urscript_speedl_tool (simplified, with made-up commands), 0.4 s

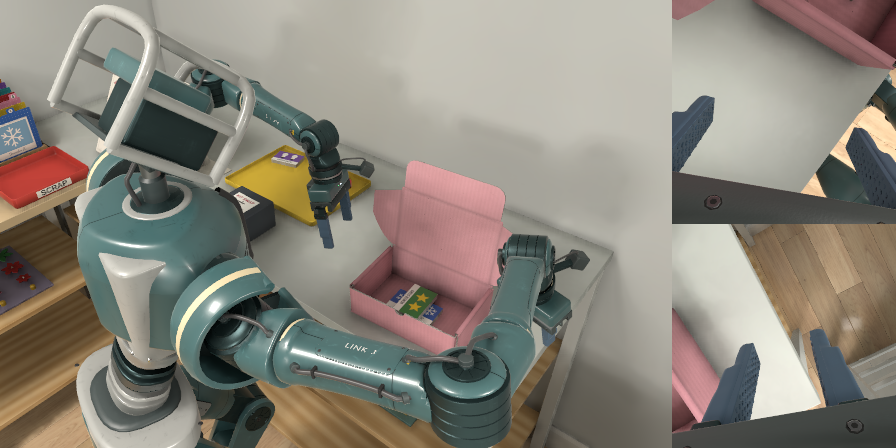R 327 741 683, 28 94 18, 56 -1 -83, 40. L -12 748 988, 16 98 -12, -35 -6 -93, 103. Base. Camera 882, -1 60 80, 100 2 0

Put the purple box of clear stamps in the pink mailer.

right: speedl(in_tool([0.000, 0.000, 0.000, 0.00, 0.00, 0.00]), a=5)
right: rq_move(161)
left: speedl(in_tool([-0.178, -0.200, -0.047, 0.14, 0.11, -0.65]), a=5)
left: rq_move(16)
set_base([0.000, 0.000, 0.000])
